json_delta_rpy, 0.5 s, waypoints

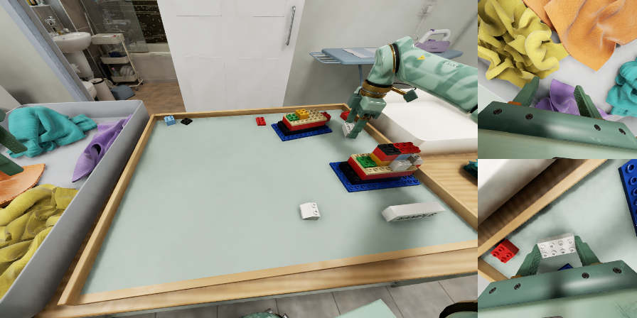R 565 -506 30, 0 0 -100, -88 48 1, 63. L 560 377 115, 0 0 -100, 91 41 0, 69. Base. Head -14 46. Camera 219 -20 352, 67 -17 -72, -25 -97 0

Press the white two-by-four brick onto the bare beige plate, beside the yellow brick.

{"right": {"position": {"x": 1.2, "y": 1.9, "z": 33.6}, "rotation": {"roll": 0.0, "pitch": 0.1, "yaw": 1.4}, "grip": 0.48}, "left": {"position": {"x": 0.1, "y": -0.1, "z": -0.3}}, "base": {"forward": 0.1, "left": -0.1, "turn_left": 0.0}}
